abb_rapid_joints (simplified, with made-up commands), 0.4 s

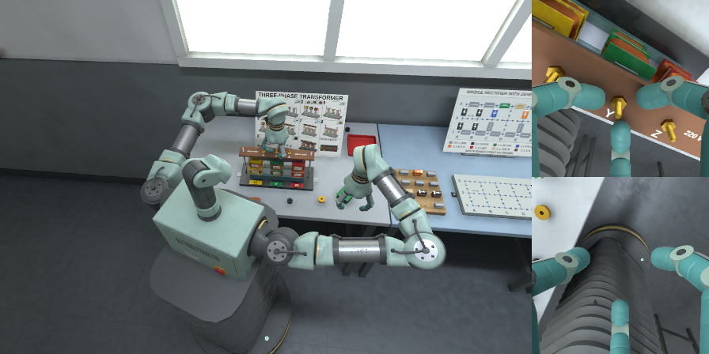R joints 130 73 -105 127 -113 127 -10, 333 -359 250, 0 0 -100, -94 -33 0, 60, tips 0 -38 147, 33 19 147, -33 19 147. L joints 101 13 -91 89 -114 110 30, 489 -3 180, -2 -2 -100, 98 -19 -2, 30, tips 0 23 133, 20 -11 132, -20 -11 132. Torso joints 316. Base. Camera -287 -358 1175, 52 28 -81, 43 -90 -3
T_ROB_R: MoveAbsJ [130.2,73.3,-105.4,126.5,-112.5,127.2,-10.4], v10, fine, tool0;
T_ROB_R: g_MoveTo 60.1;
T_ROB_R: Set_thumb [0.0,-38.0,146.7];
T_ROB_R: Set_index [33.2,19.1,146.8];
T_ROB_R: Set_middle [-32.8,18.7,146.9];
T_ROB_L: MoveAbsJ [100.7,12.6,-91.2,89.3,-113.9,110.2,30.4], v10, fine, tool0;
T_ROB_L: g_MoveTo 30.3;
T_ROB_L: Set_thumb [0.0,23.4,133.1];
T_ROB_L: Set_index [19.9,-11.2,132.4];
T_ROB_L: Set_middle [-20.3,-11.5,132.4];
Set_torso [316.3];
Set_base [0.0,0.0,0.0];

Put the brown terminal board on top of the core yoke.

T_ROB_R: MoveAbsJ [124.9,70.3,-105.3,126.7,-111.4,120.1,-12.8], v80, fine, tool0;
T_ROB_R: g_MoveTo 34.5;
T_ROB_R: Set_thumb [0.0,-30.5,144.7];
T_ROB_R: Set_index [23.7,13.6,143.8];
T_ROB_R: Set_middle [-22.8,13.2,143.9];
T_ROB_L: MoveAbsJ [104.3,13.2,-90.4,88.8,-111.8,112.7,28.4], v80, fine, tool0;
T_ROB_L: g_MoveTo 32.4;
T_ROB_L: Set_thumb [0.0,23.3,133.1];
T_ROB_L: Set_index [22.9,-13.0,133.4];
T_ROB_L: Set_middle [-20.4,-11.5,132.3];
